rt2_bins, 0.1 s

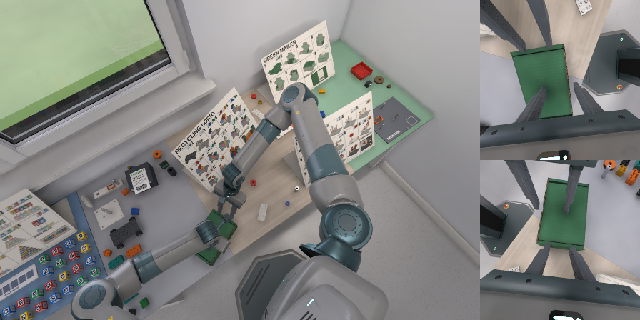R 446 -174 88, 0 43 -90, 100 -1 0, 50. L 409 -58 89, 4 0 -100, -100 0 -4, 70. Base. Camera 181 -47 1197, 29 -31 -91, -84 -54 -8

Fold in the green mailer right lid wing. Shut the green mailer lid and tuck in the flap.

0 128 128 128 128 128 128 155 128 128 128 128 128 128 116 128 128 128
